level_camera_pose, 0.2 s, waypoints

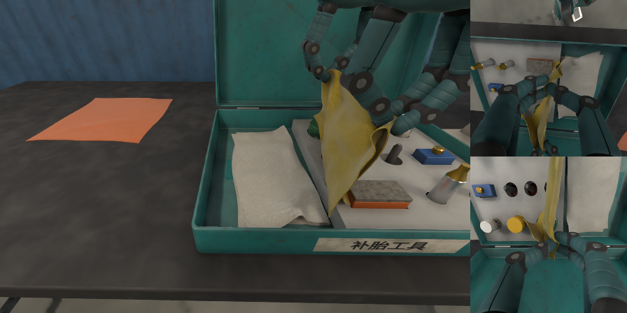R 166 87 352, 6 100 1, -100 6 0, 0, tips 0 4 141, 12 16 144, -12 18 145. L 152 88 182, 7 100 0, -100 7 1, 0, tips 0 3 140, 12 -7 144, -12 -7 144. Base. Head -26 37. Camera 235, 0 61 80, 100 0 0
R542522338506600501400506500000t500500500i500500500m500500500 L538522296507600500400507501000t500500500i500500500m500500500 B500500500 E500500

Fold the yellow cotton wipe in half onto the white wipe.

R538525338511599501401511500000t500520485i500483493m500478491 L534526296512599500401512501000t500483489i500518491m500518491
